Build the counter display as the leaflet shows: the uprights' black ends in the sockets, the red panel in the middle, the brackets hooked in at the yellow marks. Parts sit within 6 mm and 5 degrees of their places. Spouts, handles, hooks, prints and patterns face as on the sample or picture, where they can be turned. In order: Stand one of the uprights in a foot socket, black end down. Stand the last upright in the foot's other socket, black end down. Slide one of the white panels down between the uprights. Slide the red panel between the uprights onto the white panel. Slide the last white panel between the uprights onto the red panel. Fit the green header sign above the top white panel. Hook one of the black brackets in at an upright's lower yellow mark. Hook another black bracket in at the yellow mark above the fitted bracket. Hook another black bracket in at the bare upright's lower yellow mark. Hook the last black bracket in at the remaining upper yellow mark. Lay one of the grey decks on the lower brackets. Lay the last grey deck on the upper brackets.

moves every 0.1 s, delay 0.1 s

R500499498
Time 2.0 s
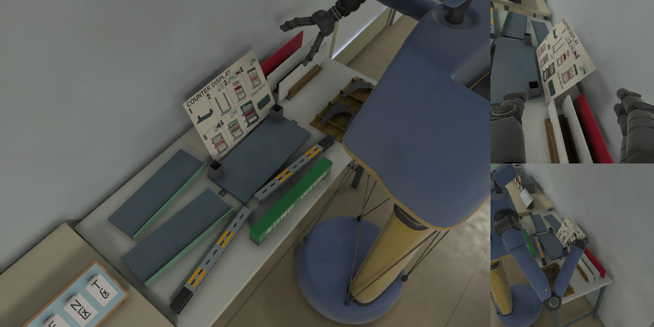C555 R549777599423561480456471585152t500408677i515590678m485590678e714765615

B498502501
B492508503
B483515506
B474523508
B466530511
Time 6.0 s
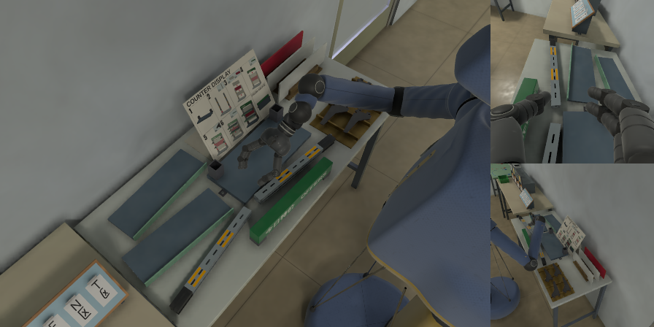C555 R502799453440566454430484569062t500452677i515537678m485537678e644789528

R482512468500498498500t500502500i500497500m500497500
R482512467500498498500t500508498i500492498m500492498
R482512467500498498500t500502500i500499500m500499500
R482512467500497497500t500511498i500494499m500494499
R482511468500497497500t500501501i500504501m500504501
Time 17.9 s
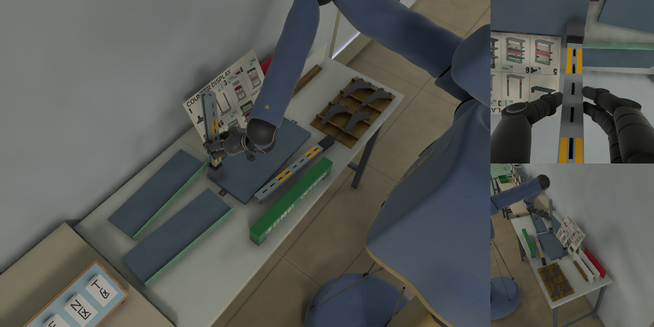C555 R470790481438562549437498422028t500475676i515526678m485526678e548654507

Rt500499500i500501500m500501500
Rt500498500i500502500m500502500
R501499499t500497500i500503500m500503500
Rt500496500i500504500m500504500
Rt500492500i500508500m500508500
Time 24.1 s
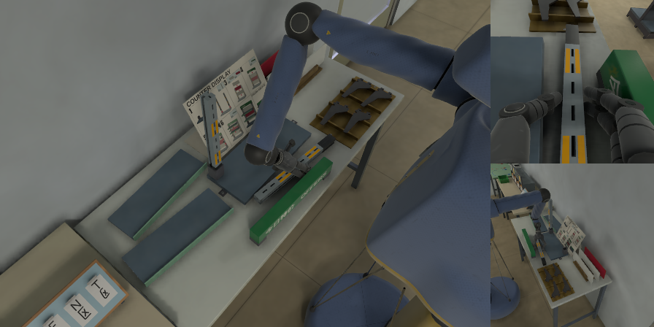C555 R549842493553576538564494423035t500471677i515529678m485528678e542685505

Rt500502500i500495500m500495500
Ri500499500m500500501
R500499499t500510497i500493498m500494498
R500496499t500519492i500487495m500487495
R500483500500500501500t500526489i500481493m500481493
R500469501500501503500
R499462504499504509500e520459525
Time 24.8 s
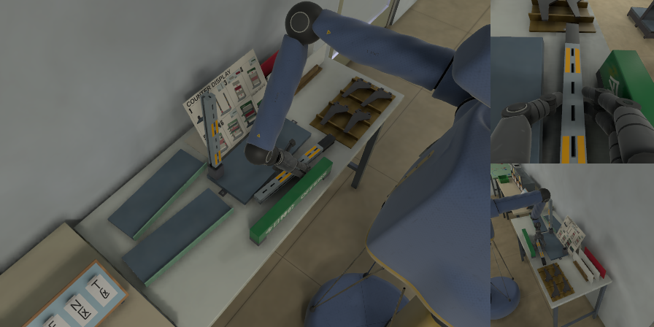C555 R549842493552577537564494423029t500474676i515526678m485526678e543683506

R498462506498507515500m500481493
R498464510498508517500i500481494
R497466511498508518500
R496467512498509518500
R495467514498509518500e547467536
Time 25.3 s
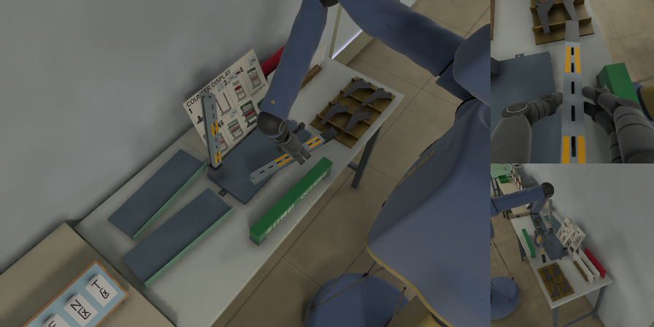C555 R548823497535588531555507417028t500474676i515525678m485526678e558662523

R495466516499509517500e548469533
R494465517499509517500e551471532
R494465518499509517500e553474531
R494466521500509517500e554477529
R493466522500509518500e556480527
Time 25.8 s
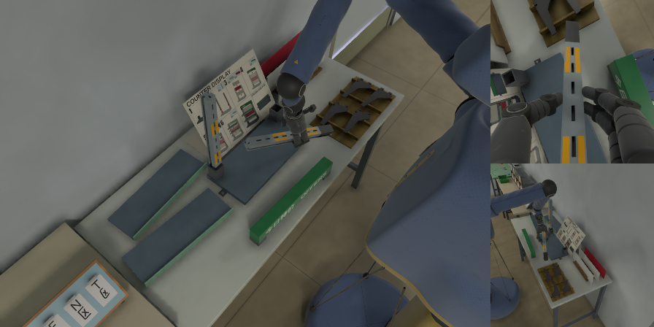C555 R544807506510596526537520409028t500474676i515525678m485526678e583645540

R492465524500509518500e557484525
R492465525500509518500e559486524
R492466526500509517500e558490522
R491467526500509517500e557494520
R490468527500509518500e557498518
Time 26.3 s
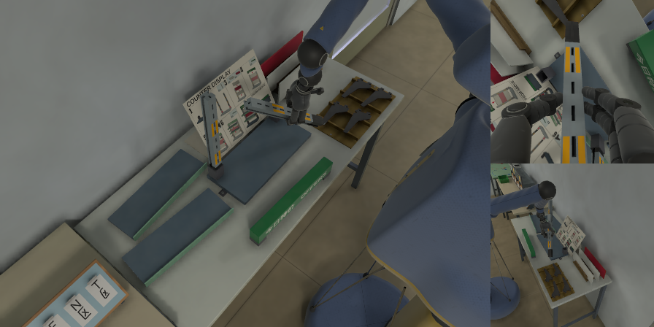C555 R540791520484595526513528405028t500474676i515525678m485526678e612636552

R491470527500509518500e558503518
R492471527500509518500e562519522
R492473526500509518500e564535525
R493476525500509518500e564548525
R494480523500509518500e561555522
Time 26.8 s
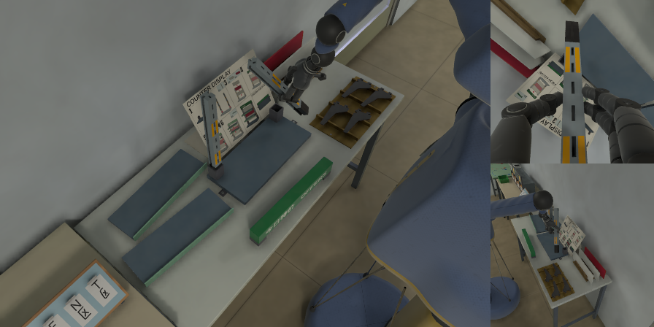C555 R534776535461587531489528405028t500475676i515525678m485526678e641641562

R496482520501510518500e553548516
R498486516501510517500
R498488511500511517500
R500492507500511517500
R501496504501511517500
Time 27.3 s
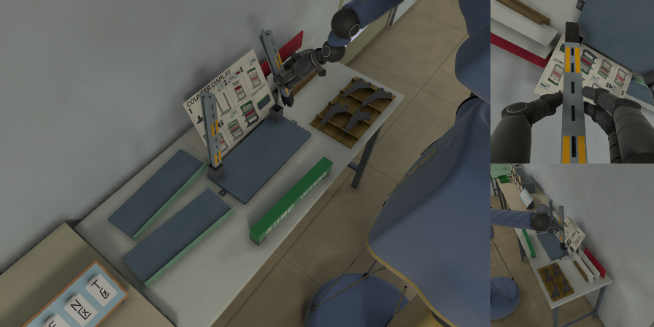C555 R532769546443572540464521409028t500475676i515525678m485526678e664660569

R503499500501511516500
R504502497501510515500
R504506495501508511500e511525502
R504509495501505507500e508520503
R501506495
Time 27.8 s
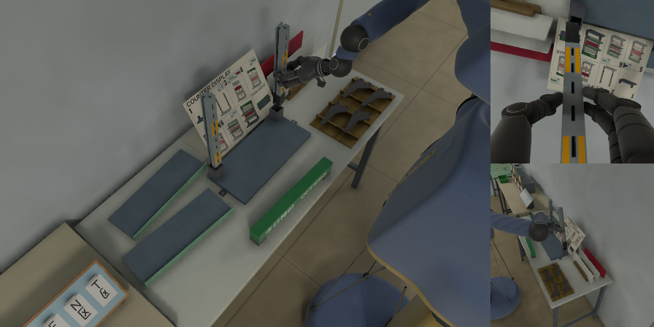C555 R533769548435555552443510418028t500474676i515525678m485526678e670672571

hold
R500497497500500501500
hold
hold
hold
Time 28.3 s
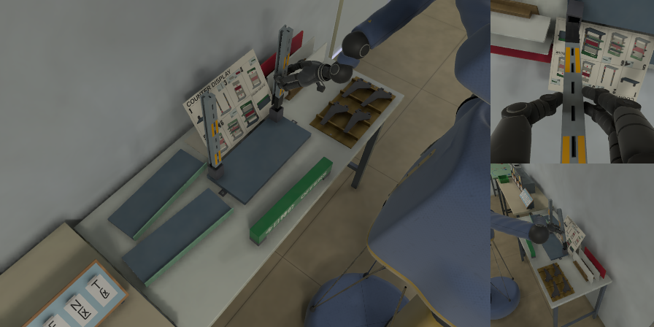C555 R533772548434553554441509420028t500474676i515525678m485526678e671675571

hold
R500497497
R500496496
hold
hold
hold
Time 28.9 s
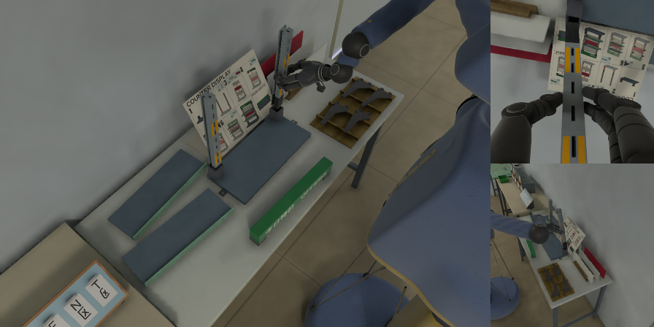C555 R533771547434553553441509419028t500474676i515525678m485526678e671675571

R501504497t500523491e512516499
R502510497501500501500e518528501
R503510498e518526501
R502504498e512514501
R500499495500500501500e506505500
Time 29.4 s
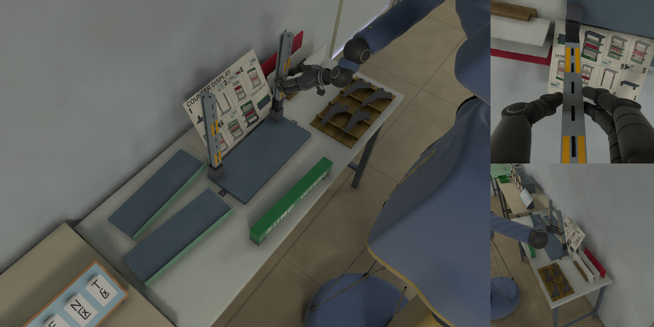C555 R534776547434552554441509420028t500474676i515525678m485526678e674682571

R500498493
R500497492
R500498494
R499498500498500500500
R499498508494500500500
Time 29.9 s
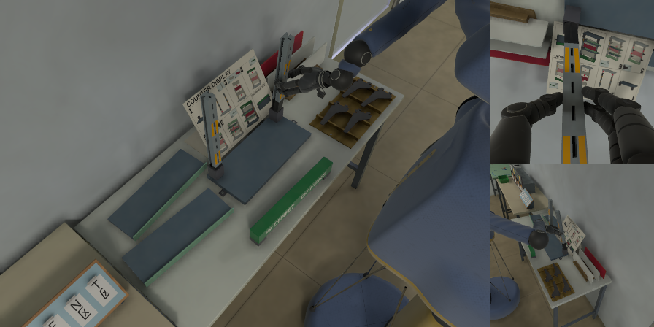C555 R534776545434552554441508420028t500474676i515525678m485526678e673684571

R498498516491500500500
R499498519490500499500
R500497513493500499500
hold
hold
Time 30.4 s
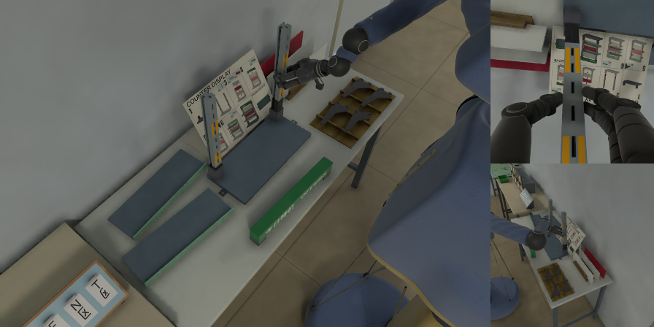C555 R533777553435560547441499419028t500474676i515525678m485526678e679681570

hold
R499499502498500500500
R499502507496500500500
R500507507496500500500
R501513504497500500500e506506500
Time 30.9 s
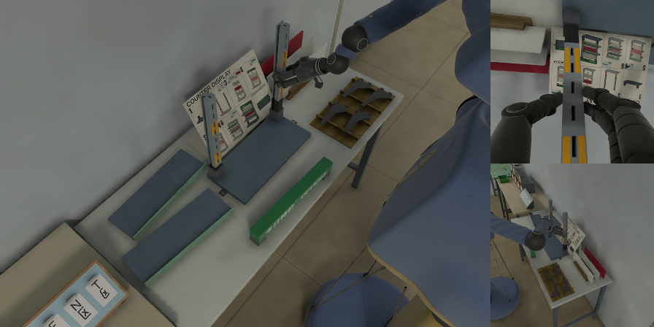C555 R533778555435561545441496419028t500474676i515525678m485526678e680681570

R501521500e502511501
R500525499e500515501
R501521497
R501512498t500518494i500486495m500485495
R501504498t500506499i500495499m500495499
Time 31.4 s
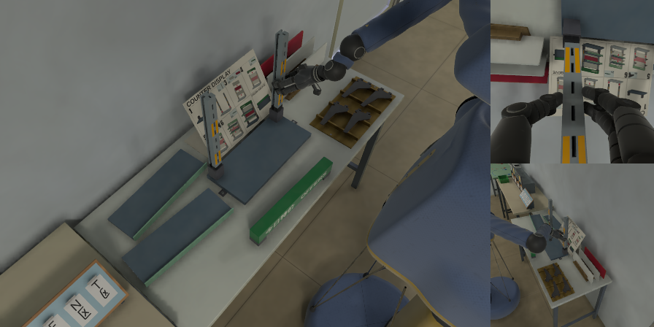C555 R533790556435562543441495419028t500474676i515525678m485526678e679687571

R501500498t500499500i500501500m500501500
Rt500498500i500502500m500502500
Rt500497499i500503500m500503500
R500499498t500497499i500504500m500504500
Rt500496500i500504500m500504500
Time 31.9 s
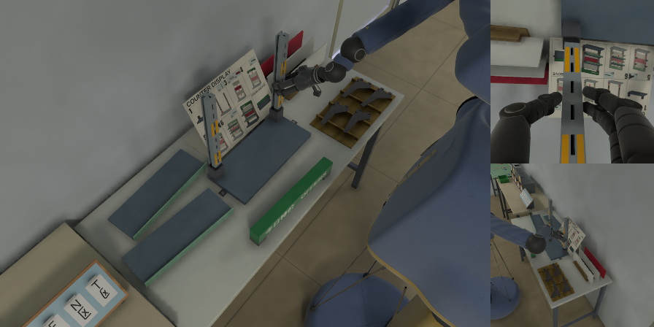C555 R533791556435562543441495419035t500470677i515528678m485528678e680688571

Rt500497500i500503500
hold
hold
R501499499
hold
hold
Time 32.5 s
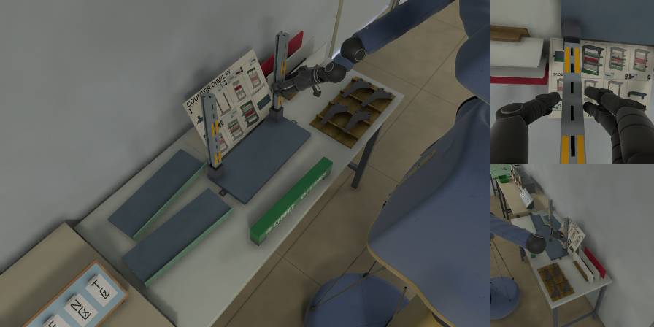C555 R533791556435562543441495419042t500467676i515531678m485531678e680688571

hold
R502496497
R506492494
R514485489
R521480485499501500500t500504500i500495500m500496500e522493497
R525480486495504500500t500512500i500487500m500488500e521487496
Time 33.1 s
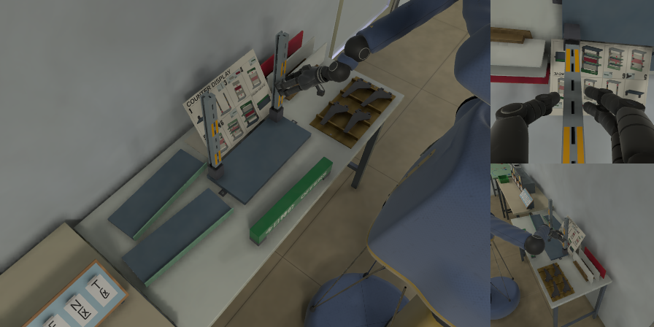C555 R537788553435562543441494419042t500467676i515531678m485531678e683687570

R525485490490508500500m500488500
R522492496487511500500t500502499i500497499m500498499
R519497501485513499500t500510497i500492497m500492497
R516499505485513499500t500502499i500497499m500498499
R514500508485513499500t500511497i500491498m500491498
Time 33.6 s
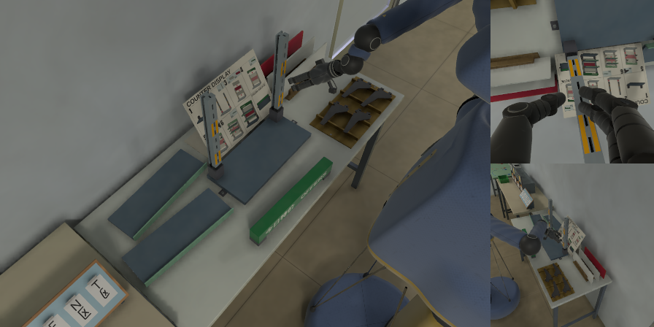C555 R549783551441570540429479433017t500480675i515519677m485520677e691682569

R513501512486514498500t500515494i500487496m500487496
R511502516486514498500t500519492i500485494m500485495
R509505520486514498500t500496503i500503502m500503502
R508507524487515498500t500486507i500511505m500510505e502495499
R506507527488515498500t500486506
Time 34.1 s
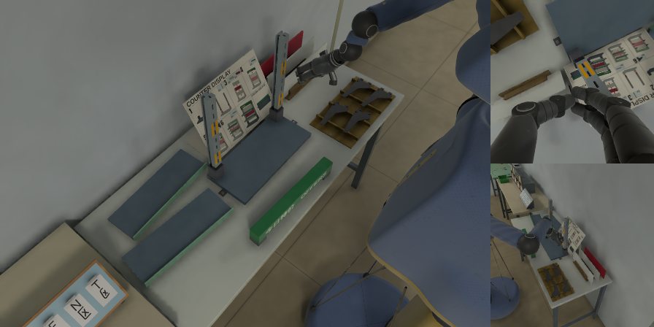C555 R555786560452581534415466459000t500491672i515510675m485511675e693679568

R504508530488515498500i500506502m500505502
R503511533488515498500
R502511535488515498500
R502512537489516498500e491501502
R501512539489516498500e487502503
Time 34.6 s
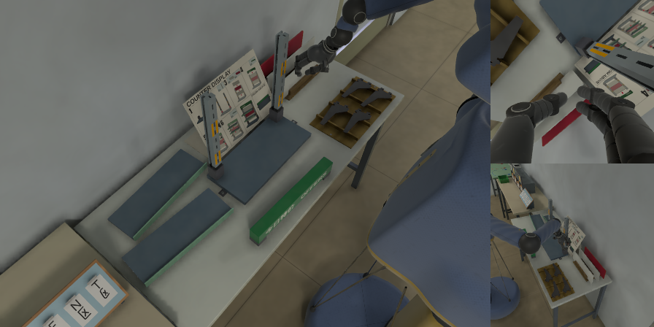C555 R558792577463589527407464492016t500480676i515518678m485518678e691678568

R501513539489516498500e485501503
R502513539489515498500
R503513539490515498500
R503512538489516498500
R504512536489516498500
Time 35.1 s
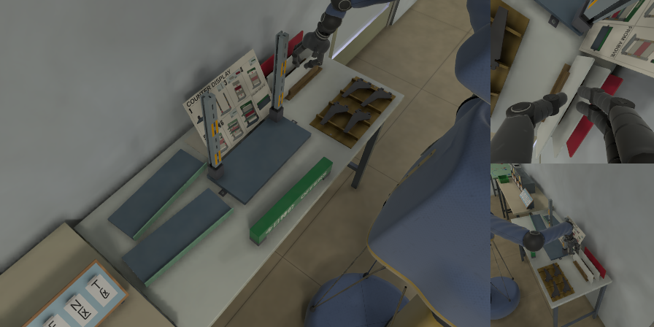C555 R559800598472595517408469525016t500480676i515518678m485518678e684679570

R505511534489515498500
R507510532489515498500
R509509530488515498500e482507503
R510509527488514499500e481506502
R510506524489513499500e483509502
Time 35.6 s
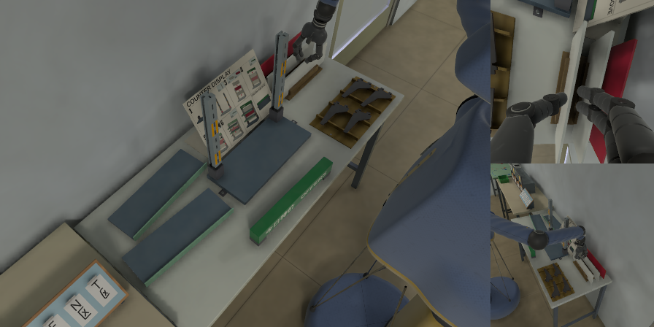C555 R563807615478598502419481555016t500480676i515518678m485518678e675683571

R507504513493508499500e486507501
R503500503e493505501
hold
hold
R501508499500500499500
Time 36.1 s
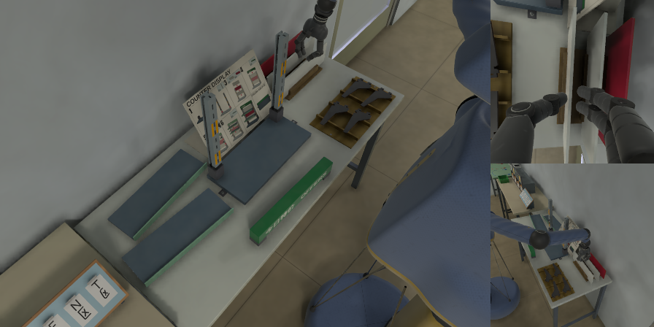C555 R565808620479598495424487564016t500480676i515518678m485518678e672685571

R501518500499500498500
R500523499498500498500
R499521499
R500515498
R501509498t500504500i500495500m500495500
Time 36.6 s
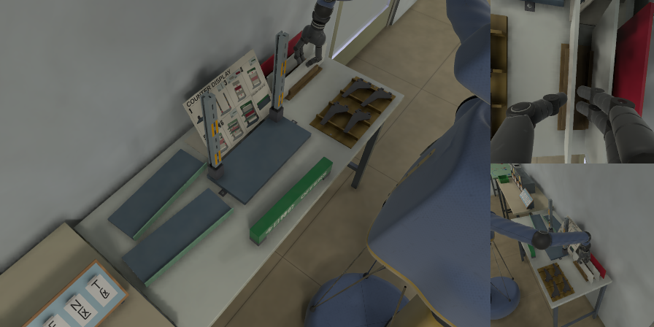C555 R565818621481598493424490564016t500480676i515518678m485518678e667689572

R501503498i500494500
R500501499t500504501m500494500
Rt500504500i500494499m500494499
Rt500505500i500494500m500494500
R500498498t500501500i500498500m500495500
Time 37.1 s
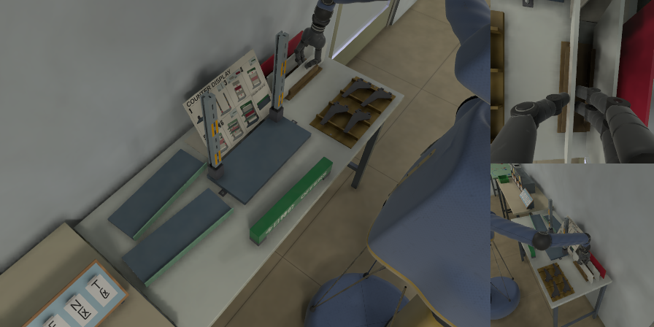C555 R565821621481598493424490564005t500485677i515512678m485512678e667691572

Rt500509496i500494497m500494497
R500496498t500518492i500488494m500488494
R500484498t500525487i500482491m500483491e497493501
R500469498i500483492
R500459498i500482492m500482492
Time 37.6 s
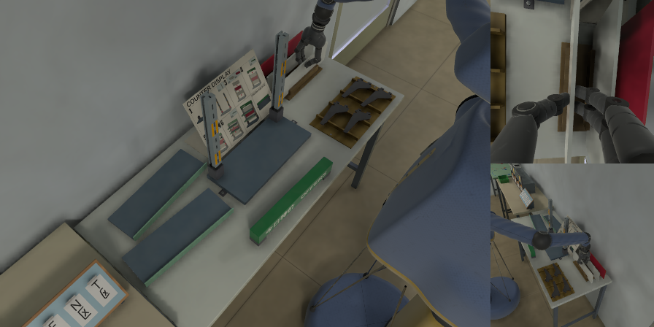C555 R565817621481598494424490564001t500487676i515510678m485510678e667690572

R500458496500500499500m500482491
R492452491499500498500e493481500
R486449485498500497500e484477499
R477448482e481478499
R472449482499498500500e482481499
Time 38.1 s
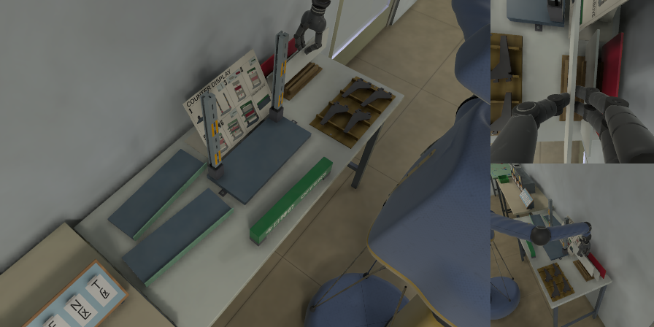C555 R561795617483598493424492565001t500487676i515510678m485510678e668679571

R467451483500497502500e482482499
R465456482501497503500e481486499
R462458482501497504500e480488499
R462460481501497505500e484487498
R461461479502497506500
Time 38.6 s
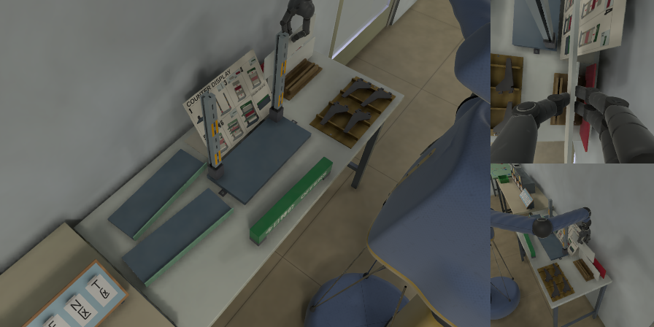C555 R543773608479597493422487561001t500487676i515510678m485510678e661670571

R461461477502497506500
R462461476502497505500
R463462473502497505500
R465463470501498505500e485488497
R467464468501498505500e485488497
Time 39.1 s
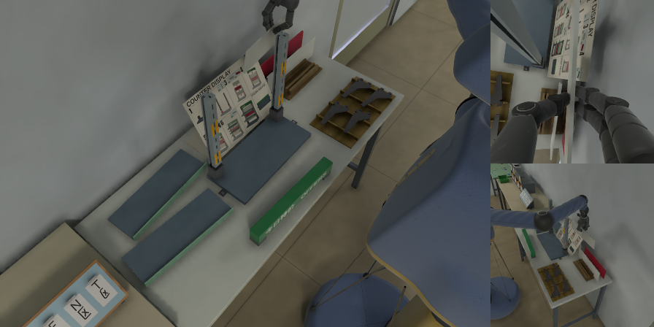C555 R525756598471595495420479557001t500487676i515510678m485510678e654663569

R469463465501498504500e483486496
R472464463501499503500
R474465461
R477465459
R479465456500501500500e480483493
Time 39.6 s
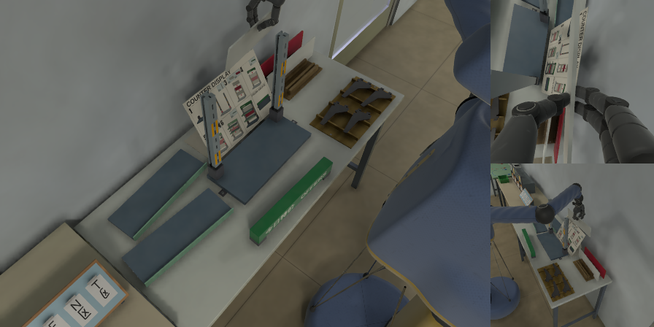C555 R507737579465594496421473555001t500487676i515510678m485510678e646655567

R483465454499501499500e480481492
R486465453499501498500e479481491
R488466452499502497500e479474488
R490468451498503496500e479466484
R493467450498503496500e481460481
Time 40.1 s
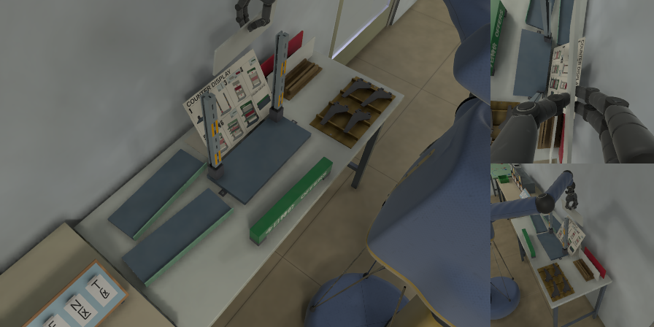C555 R499720555468595496422476557001t500487676i515510678m485510678e636644562

R496468449498503495500e482461479
R498468449498503495500e480466479
R499470450497503494500i500481491m500482492e481464476
R501473453497504494500e482468478
R501482464498503495500e485481485
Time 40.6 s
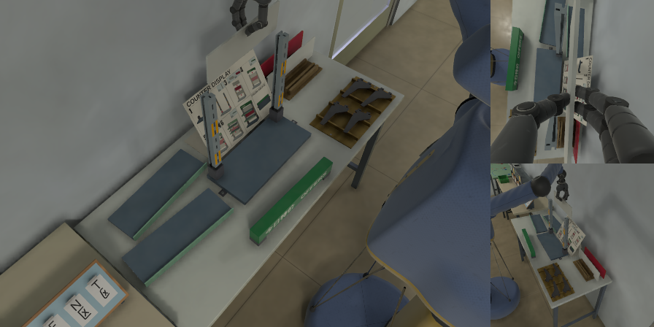C555 R498705530477597494423485563001t500487676i515510678m485510678e627623551

R501494477498502497500e489495494
R501500490499501498500
hold
hold
R501497497
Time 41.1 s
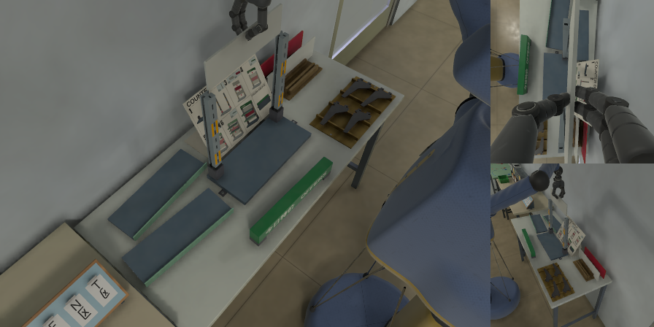C555 R498703522481598493425490565001t500487676i515510678m485510678e623618546

hold
R499501499
R498505501499500501500
R499506501
R500504500
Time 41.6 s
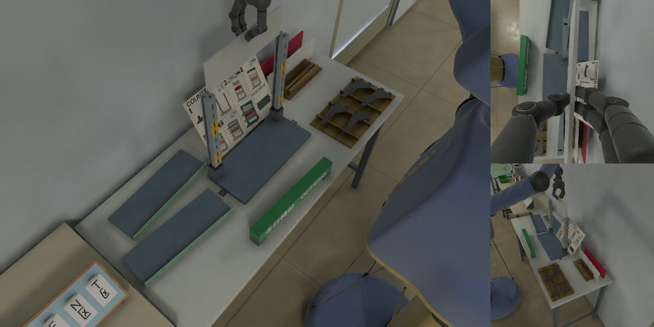C555 R497705522480598492425490565001t500487676i515510678m485510678e623619547

R501500498
R502498496
R502498496
R502498497
R501499498
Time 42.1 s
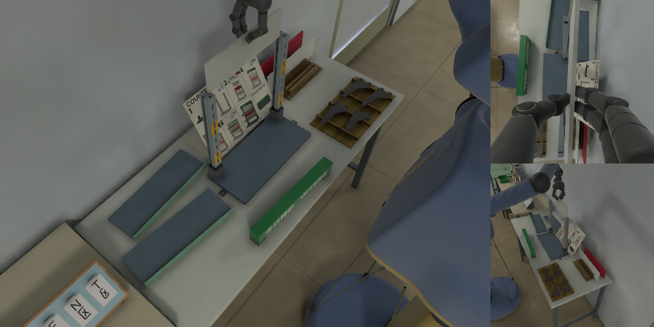C555 R498706522480598492425490565001t500487676i515510678m485510678e623620548

R501500499501500499500
R500499499
R499498498
R499498498
R499499499
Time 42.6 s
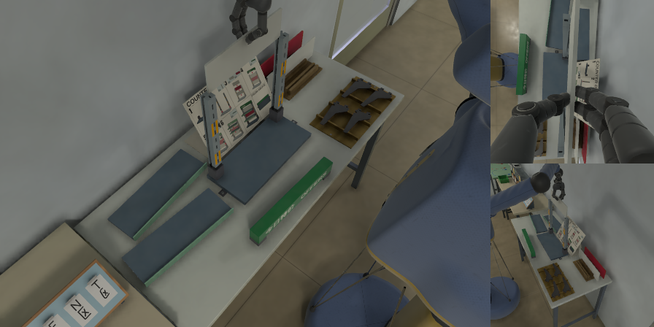C555 R498707522481598493425490565001t500487676i515510678m485510678e622620548

R500500498
R500500497
R501499497
hold
hold
